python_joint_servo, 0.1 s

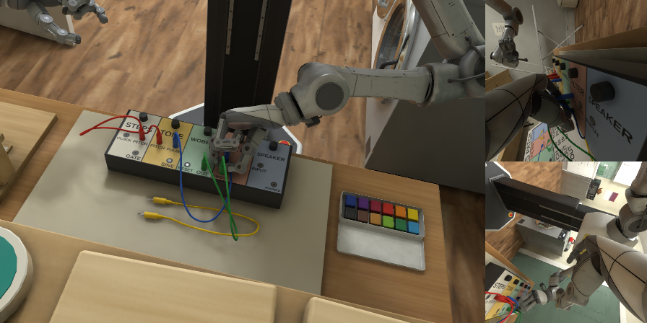R joints 7 65 1 125 145 -86 -145, 381 -231 971, 24 90 -35, -97 26 1, 39, tips 13 13 128, 16 89 130, 6 47 80, -11 44 72. L joints 25 52 -61 131 21 -33 -39, 519 63 828, 78 -24 -58, 30 95 1, 0, tips 18 -42 123, 19 -61 124, 7 -48 67, -11 -47 60. Torso joints 677. Base. Camera 1006 137 1466, -62 -5 -78, -20 98 10
right.servo_j([0.118, 1.140, 0.023, 2.177, 2.524, -1.498, -2.524])
right.gripper.move(0.039)
right.move_thumb(0.013, 0.013, 0.128)
right.move_index(0.016, 0.089, 0.130)
right.move_middle(0.006, 0.047, 0.080)
right.move_ring(-0.011, 0.044, 0.072)
left.servo_j([0.442, 0.901, -1.058, 2.290, 0.362, -0.571, -0.681])
left.gripper.move(0.000)
left.move_thumb(0.018, -0.042, 0.123)
left.move_index(0.019, -0.061, 0.124)
left.move_middle(0.007, -0.048, 0.067)
left.move_ring(-0.011, -0.047, 0.060)
torso.move(0.677)
base.move(0.000, 0.000, 0.000)

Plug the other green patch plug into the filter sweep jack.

right.servo_j([0.117, 1.142, 0.025, 2.179, 2.526, -1.497, -2.523])
left.servo_j([0.442, 0.904, -1.058, 2.293, 0.361, -0.575, -0.680])
left.move_thumb(0.020, -0.061, 0.113)
left.move_index(0.023, -0.043, 0.113)
left.move_middle(0.007, -0.047, 0.070)
left.move_ring(-0.011, -0.046, 0.062)
